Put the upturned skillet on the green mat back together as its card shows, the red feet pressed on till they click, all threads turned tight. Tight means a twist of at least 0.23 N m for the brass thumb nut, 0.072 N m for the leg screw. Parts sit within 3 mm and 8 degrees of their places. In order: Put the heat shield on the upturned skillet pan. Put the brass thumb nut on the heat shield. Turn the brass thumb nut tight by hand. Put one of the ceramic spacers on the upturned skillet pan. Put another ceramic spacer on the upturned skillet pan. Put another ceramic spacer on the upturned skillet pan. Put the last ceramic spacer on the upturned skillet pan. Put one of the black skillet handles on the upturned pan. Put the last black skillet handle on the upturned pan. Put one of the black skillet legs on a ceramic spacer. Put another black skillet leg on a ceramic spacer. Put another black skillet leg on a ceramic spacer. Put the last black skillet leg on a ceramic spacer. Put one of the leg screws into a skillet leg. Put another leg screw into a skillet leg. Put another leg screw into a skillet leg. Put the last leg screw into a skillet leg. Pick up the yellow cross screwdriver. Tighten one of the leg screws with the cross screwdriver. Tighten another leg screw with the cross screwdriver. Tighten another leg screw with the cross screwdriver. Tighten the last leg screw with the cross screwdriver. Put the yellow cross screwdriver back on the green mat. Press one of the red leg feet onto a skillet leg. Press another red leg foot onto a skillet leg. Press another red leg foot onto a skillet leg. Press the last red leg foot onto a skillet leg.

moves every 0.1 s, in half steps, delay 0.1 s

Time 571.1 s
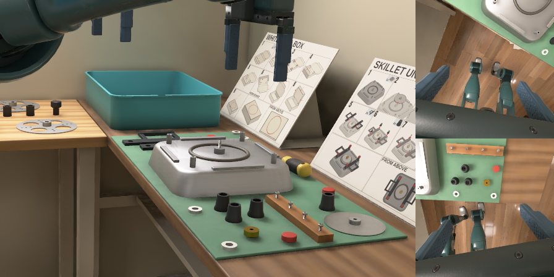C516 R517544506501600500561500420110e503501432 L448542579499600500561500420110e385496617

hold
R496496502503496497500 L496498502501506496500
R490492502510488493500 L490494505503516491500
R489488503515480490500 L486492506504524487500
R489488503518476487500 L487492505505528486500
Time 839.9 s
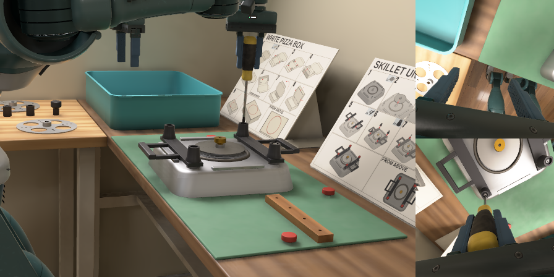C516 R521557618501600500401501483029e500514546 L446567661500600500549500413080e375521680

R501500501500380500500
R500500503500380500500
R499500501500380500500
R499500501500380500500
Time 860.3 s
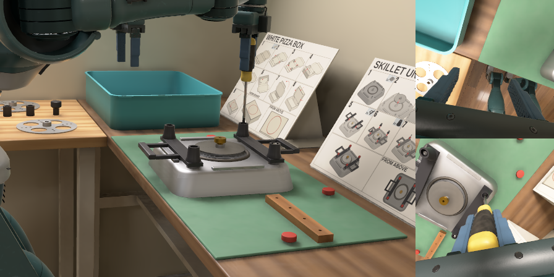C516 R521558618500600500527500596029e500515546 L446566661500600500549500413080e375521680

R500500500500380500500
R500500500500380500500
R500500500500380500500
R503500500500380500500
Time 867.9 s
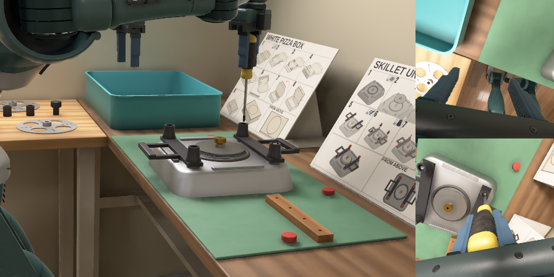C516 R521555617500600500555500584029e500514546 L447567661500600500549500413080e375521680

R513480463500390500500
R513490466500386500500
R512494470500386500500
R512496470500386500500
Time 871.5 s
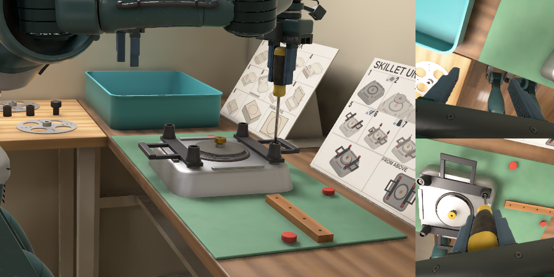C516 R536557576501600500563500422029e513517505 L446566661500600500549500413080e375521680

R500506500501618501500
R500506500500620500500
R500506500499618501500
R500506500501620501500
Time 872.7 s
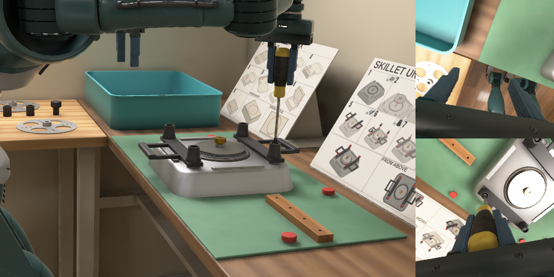C516 R536558575501600500407501538029e513517504 L446566661500600500549500413080e375521680

R499506501500620500500
R499506501500620500500
R499506501500618500500
R499506501500618500500
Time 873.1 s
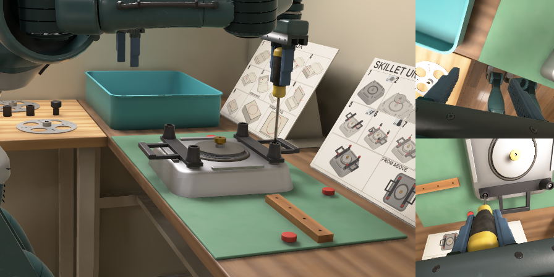C516 R536558575501600500470500595029e513517504 L446566661500600500549500413080e375521680

R500506500500618500500e500496500
R500506500500618500500
R500506500500618500500
R501506501500618500500
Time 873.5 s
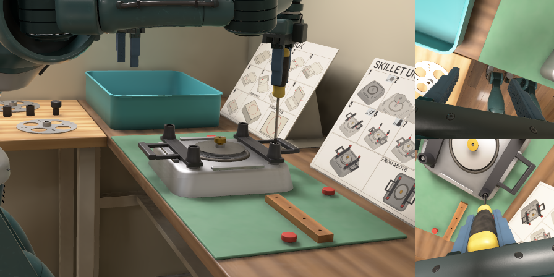C516 R536558575501600500554499584029e513517504 L446567661500600500549500413080e375521680

R501506501500618500500
R501504501500612500500
R500498500500570500500
R500492500500518500500
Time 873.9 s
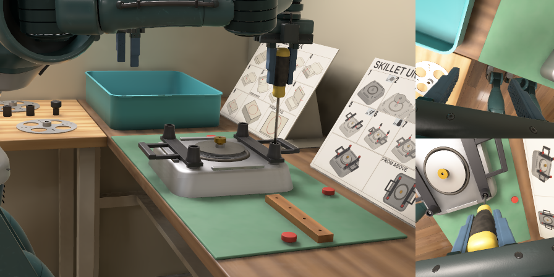C516 R536558576501600500599499515029e513517504 L446566661500600500549500413080e375521680

R500490500500456500500
R500494500499408501500
R499500499499386501500
R499500499500380500500
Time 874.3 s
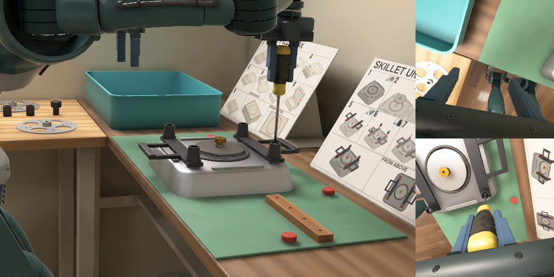C516 R536557575500600500592500538029e513516505 L446566661500600500549500413080e375521680

R501500499501380499500
R501500499500380500500
R501500499500380500500
R500500500500378500500
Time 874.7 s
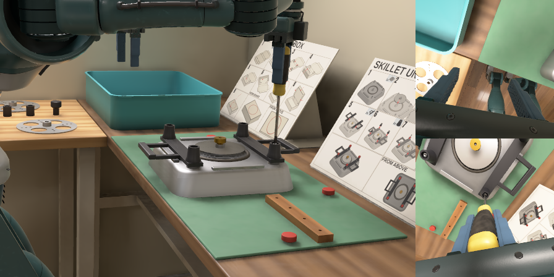C516 R536557575500600500529500596029e513517504 L446566661500600500549500413080e375521680

R500500500500380500500
R500500500500380500500
R501498501500380500500
R503498500500380500500e500494500
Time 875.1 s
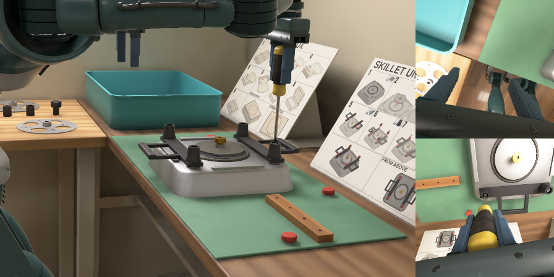C516 R536557575500600500443500582029e513517504 L446567661500600500549500413080e375521680

R501498501500380500500
R500500500500380500500
R500502500500380500500
R501500501500380500500
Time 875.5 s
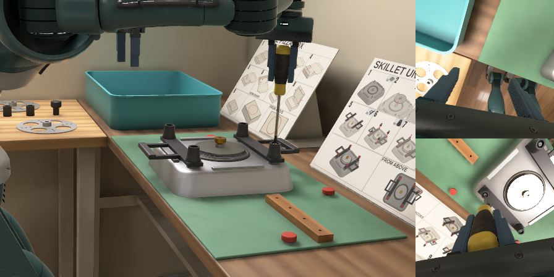C516 R536557575501600500400501508029e513517504 L446567661500600500549500413080e375521680

R501500501500380500500
R499500501500380500500
R499500501500380500500
R500500500499380501500
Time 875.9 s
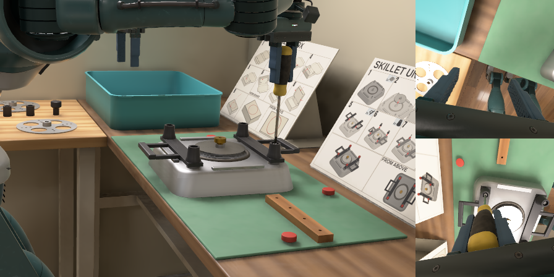C516 R536557575501600501432501427029e513517504 L446567661500600500549500413080e375521680

R500502500499380501500
R499502501500388500500
R499506501500428500500
R500508500500482500500
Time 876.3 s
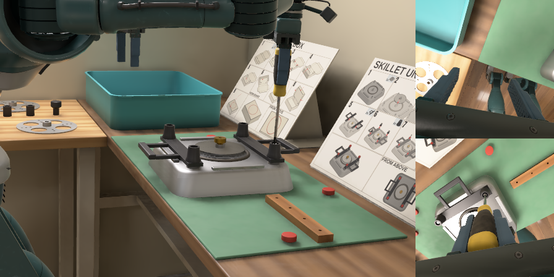C516 R536557576500600500511500401029e513517505 L446567661500600500549500413080e375521680

R500508500500544500500
R500508500500584500500
R500506500501566501500
R500506500501528501500
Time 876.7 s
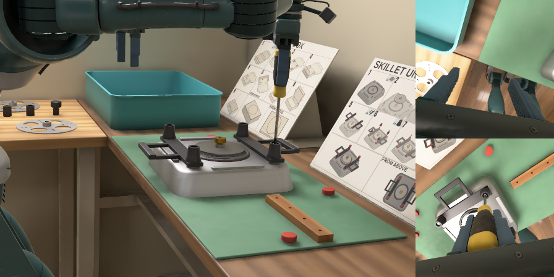C516 R536558576501600500491500400029e513518505 L446566661500600500549500413080e375521680

hold
hold
R500506500500550500500
R500506500501600501500
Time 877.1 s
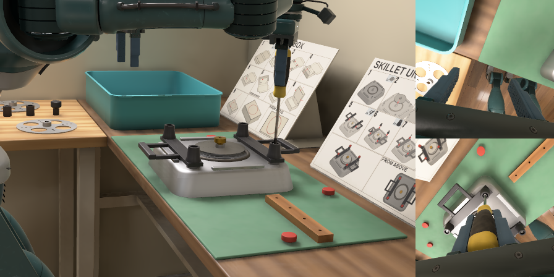C516 R536558575501600500479500402029e513518505 L446567661500600500549500413080e375521680

R501506499501620501500e500496494
R500506500501622501500
R500506500500622500500
R500506500500620500500
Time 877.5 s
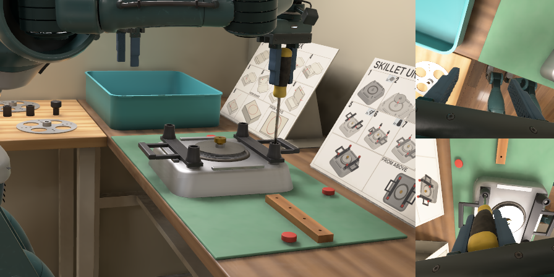C516 R536558575501600500415501447029e513517504 L446566661500600500549500413080e375521680

R499506499500622500500
R499506499500624500500
R499506499500622500500
R500506500501622501500
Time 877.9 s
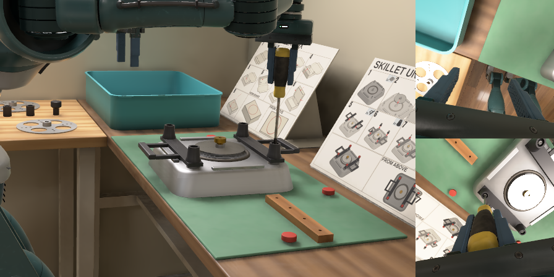C516 R536558575501600500405501532029e513517504 L446567661500600500549500413080e375521680

R500506500500624500500
R499506501500624500500
R499506501500622500500
R500506500500622500500
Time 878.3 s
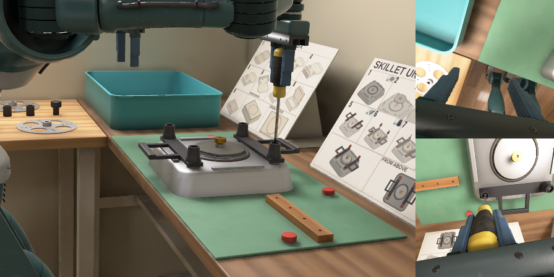C516 R536558575501600500466500594029e513518504 L446566661500600500549500413080e375521680

R500506500500622500500
R499506501500622500500
R499506501500624500500e500496500
R500506500500622500500
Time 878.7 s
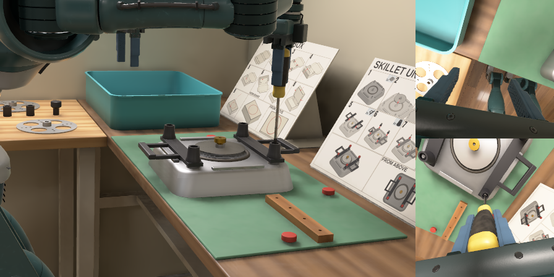C516 R536558575501600500552500586029e513518504 L446566661500600500549500413080e375521680

R501506501501622501500
R501504501501614501500
R500498500500572500500
R500490500500520500500
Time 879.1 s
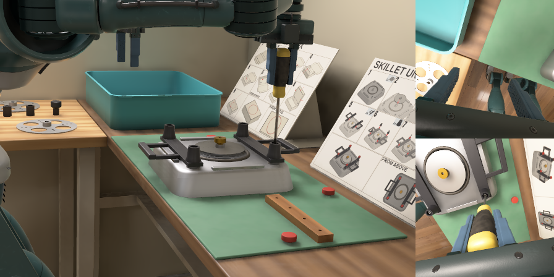C516 R536558575500600500599499516029e513517504 L446566661500600500549500413080e375521680

R500490500500456500500
R500496500500408500500
R500500500500386500500
R500500497500382500500
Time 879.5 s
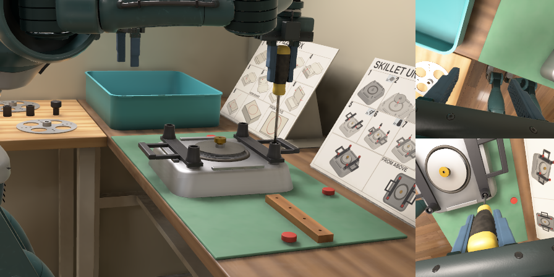C516 R536557576500600500592499539029e513517504 L446566661500600500549500413080e375521680

R500500497500380500500
R500500500500380500500
R500500500500380500500
R500500500500380500500
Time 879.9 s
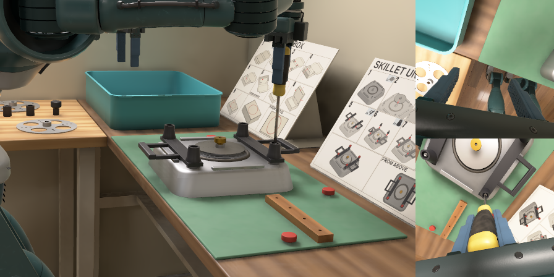C516 R536557575500600500528500596029e513517504 L446566661500600500549500413080e375521680

R501500499500380500500
R503498500500382500500
R501498501501380499500
R500500500501380499500
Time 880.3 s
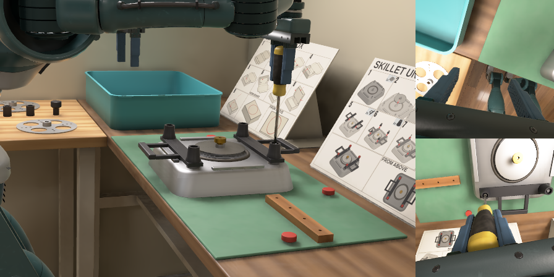C516 R536557575500600500443500582029e513517504 L446567661500600500549500413080e375521680

R500500500500380500500
R501500501500380500500
R501500501500380500500
R500500500500380500500
